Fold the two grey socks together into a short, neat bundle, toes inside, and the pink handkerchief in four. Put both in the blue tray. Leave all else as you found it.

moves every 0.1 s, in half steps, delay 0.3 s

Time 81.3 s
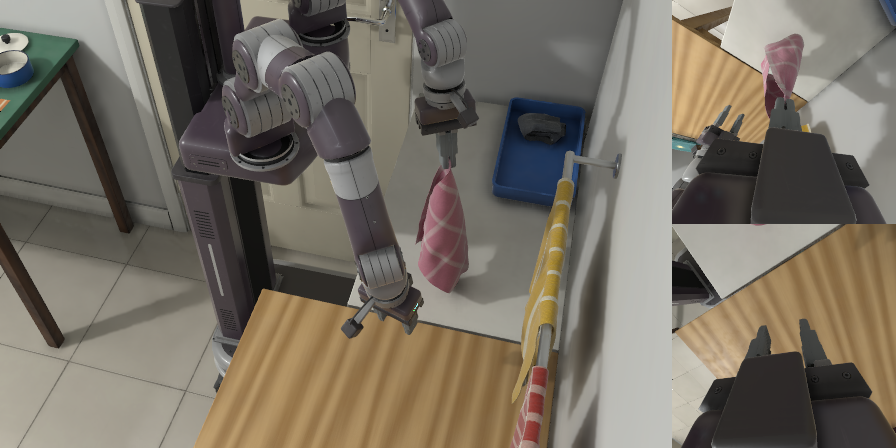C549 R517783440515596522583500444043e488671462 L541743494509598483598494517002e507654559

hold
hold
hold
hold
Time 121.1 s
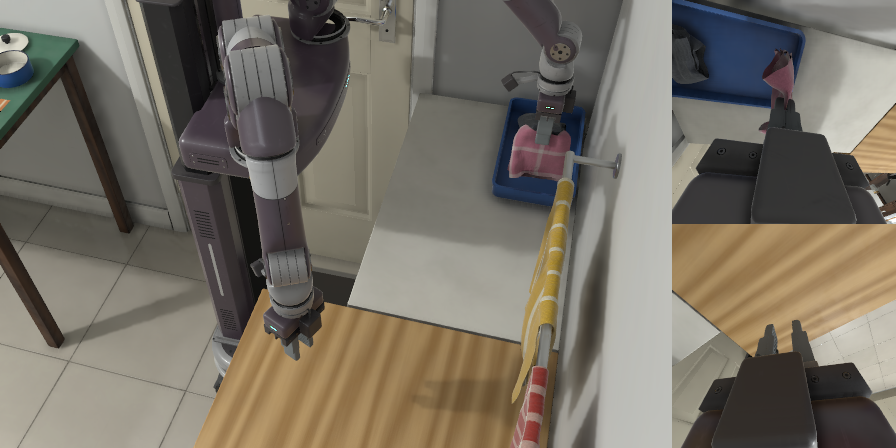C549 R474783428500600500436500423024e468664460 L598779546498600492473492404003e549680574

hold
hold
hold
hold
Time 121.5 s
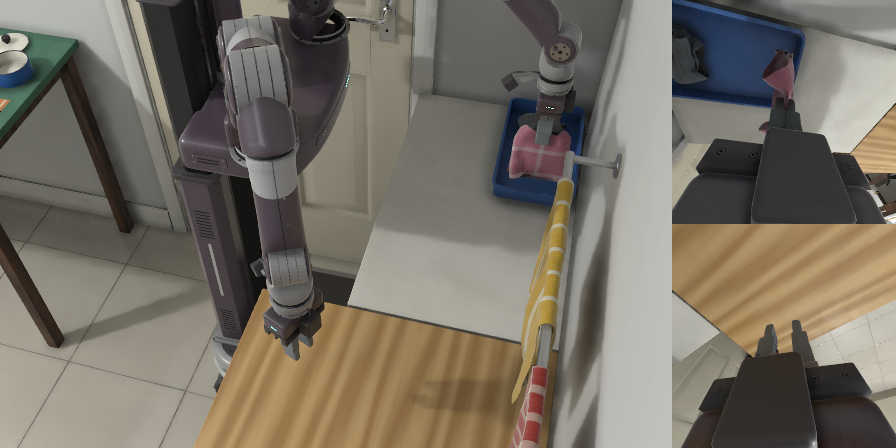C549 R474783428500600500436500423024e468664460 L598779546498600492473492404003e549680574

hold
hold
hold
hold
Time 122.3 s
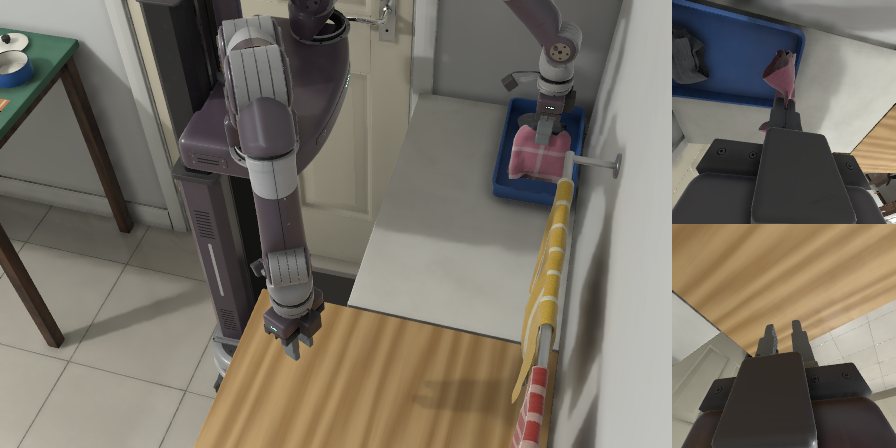C549 R474783428500600500436500423024e468664460 L598779546498600492473492404003e549680574

L501514509496500501500
L503530515491500501500
L505544521488500504500
L506554528485500503500
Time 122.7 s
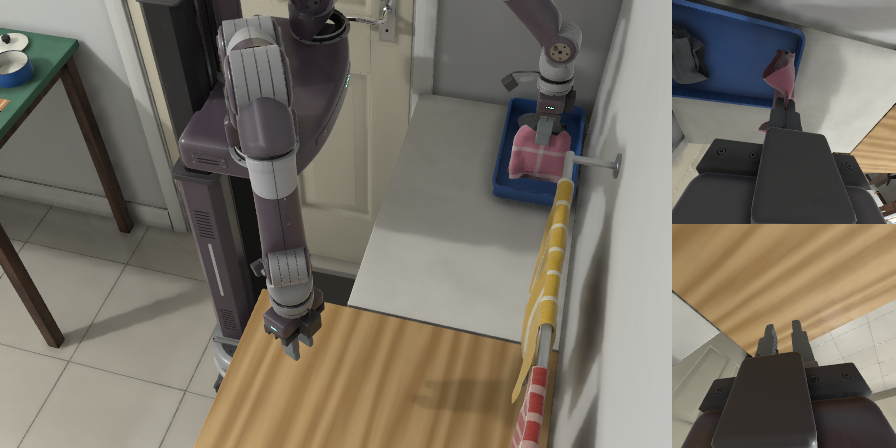C549 R474783428500600500436500423024e468664460 L599780546498600491473491404003e550681575

L510550537482500503500
L512540543482500506500
L511534549484500505500
L513530552485500503500
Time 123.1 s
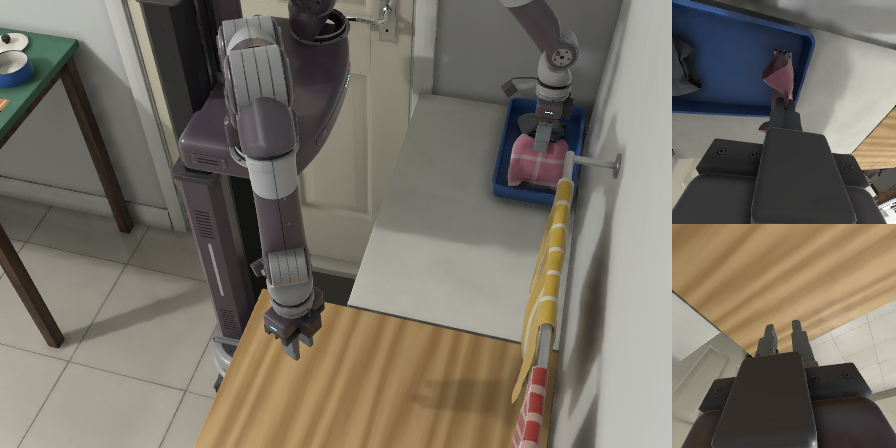C549 R474783428500600500436500423024e468664460 L600791552495598481473480406003e555688580

L514534554488500504500
L514540549491500501500
L512542548493500500500
L511542546491500501500
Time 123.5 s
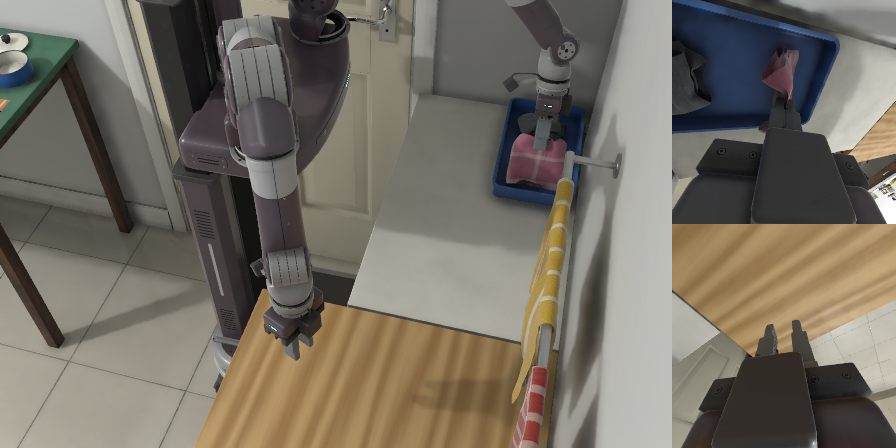C549 R474783428500600500436500423024e467664460 L603799563491595470474468409003e559696590

L511540539491500501500
L508536531491498501500
L504530522491498501500
L503522515494500502500
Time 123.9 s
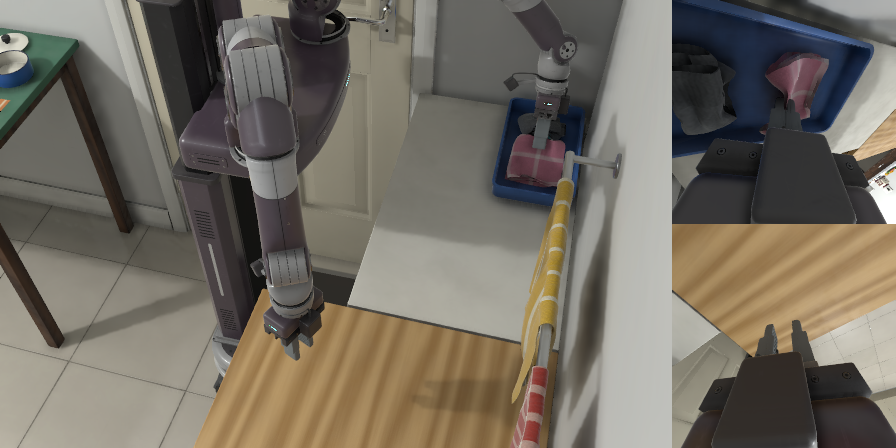C549 R474783428500600500436500423024e467664460 L606808572490593464474462411003e562706598

L503508510
L501498509499500498510
L500494510499500498506
L501492512500500500520
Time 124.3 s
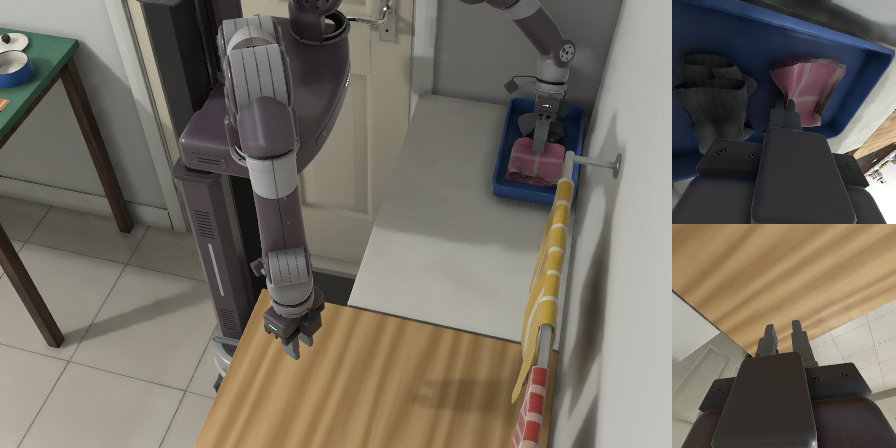C549 R474783428500600500436500423024e467664460 L607814576488591460475458413003e563714601

L501492512
L501494509
hold
hold
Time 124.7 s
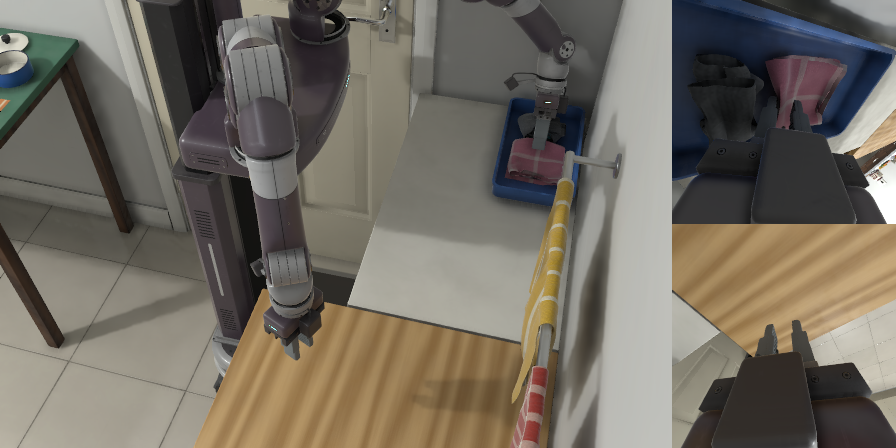C549 R474783428500600500436500423024e468664460 L608812578489591460475458413028e563713603

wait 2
L500480507502500499500
L501458514508500497500
R498498501 L495438521515500497500
L486428522518500497506
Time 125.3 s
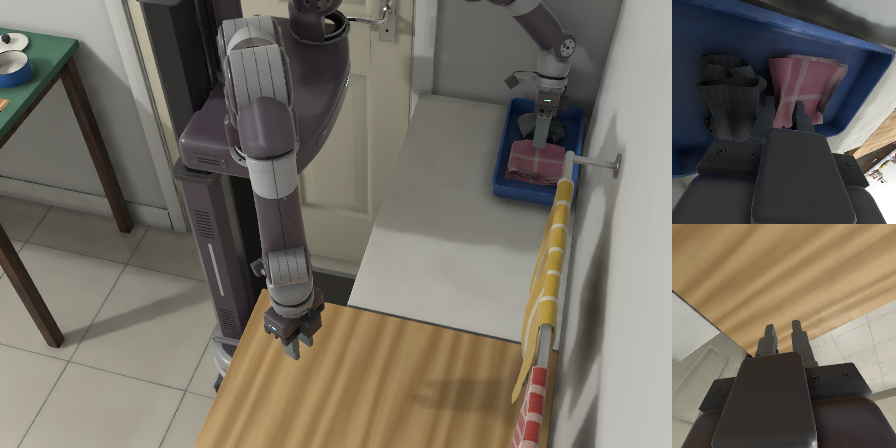C549 R474783428500600500436500423024e468664460 L608812578489591460475458413028e563711603

L463432514520500498500
L438444506522500499530
L417452501524502500500
L406456497526502501526
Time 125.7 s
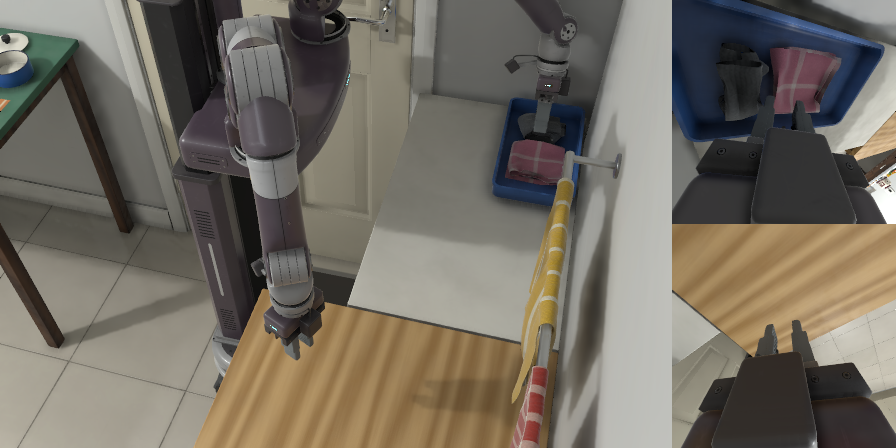C549 R474783428500600500436500423024e468664460 L606799582492595470474469409034e560693601

L399456497526502501500
L400458498526502501506
L414464498521502502500
L437474499517502503500
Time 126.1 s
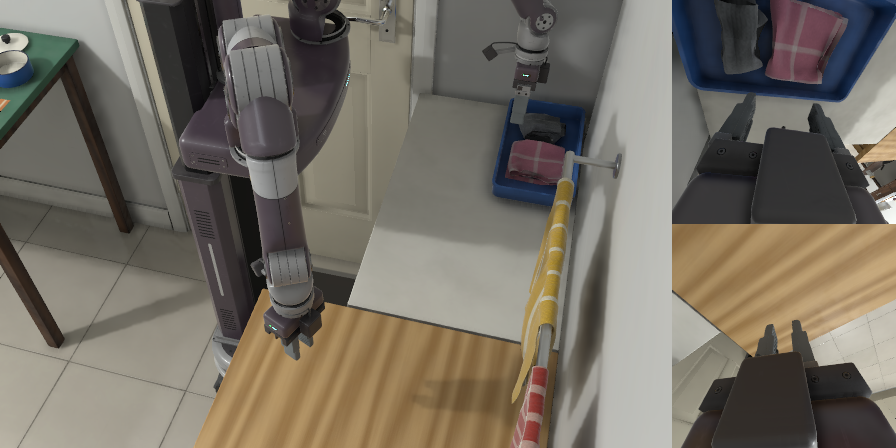C549 R474783428500600500436500423024e468664460 L588788582493599487474486405088e549673594

L466486500510500503500
L487494502504500502500
L497498502
hold
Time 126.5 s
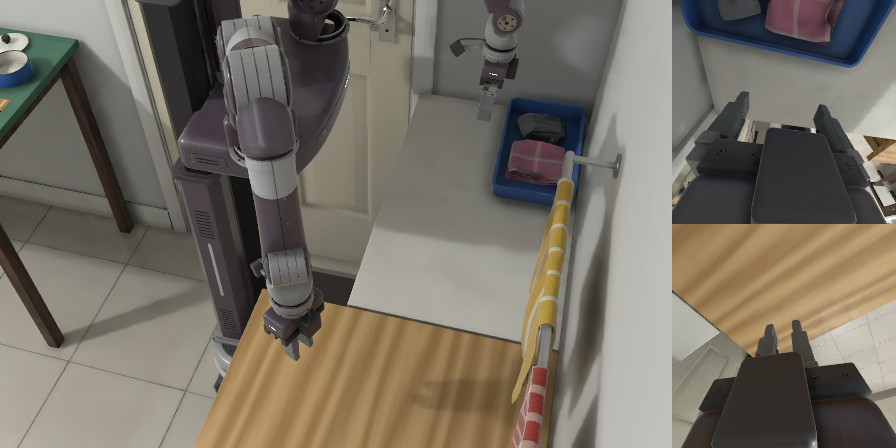C549 R474783428500600500436500423024e468664460 L572781581492600502473500404094e541665589

hold
hold
hold
hold
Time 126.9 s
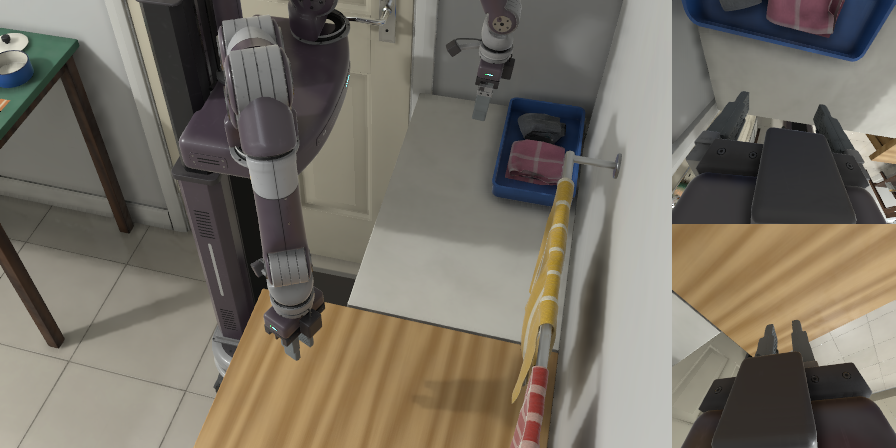C549 R474783428500600500436500423024e468664460 L572781581492600503473500404094e541665589

hold
hold
hold
hold
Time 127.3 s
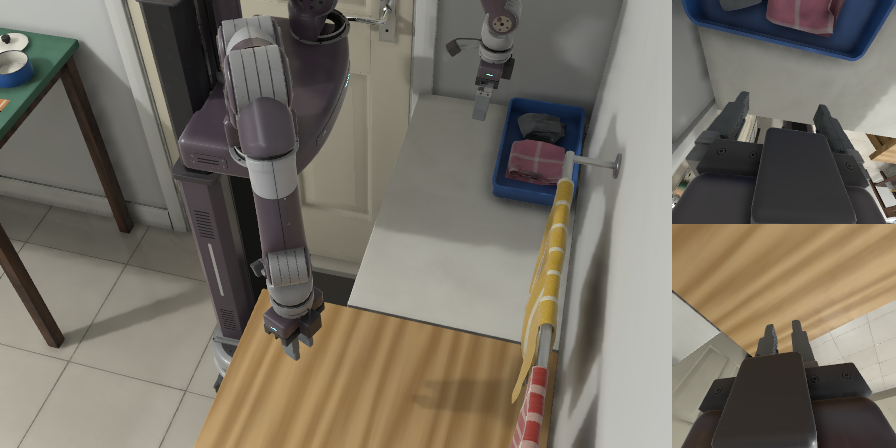C549 R474783428500600500436500423024e468664460 L572781581492600503473500404094e541665589

hold
hold
hold
hold
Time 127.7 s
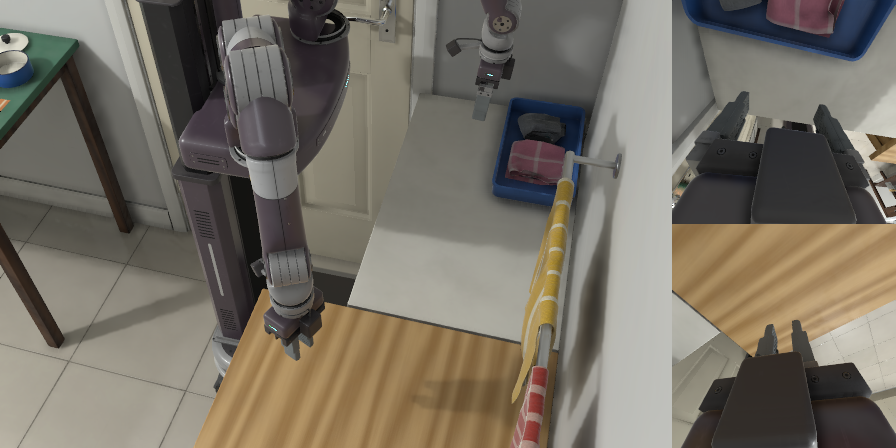C549 R474783428500600500436500423024e468664460 L572781581492600503473500404094e541665589

done
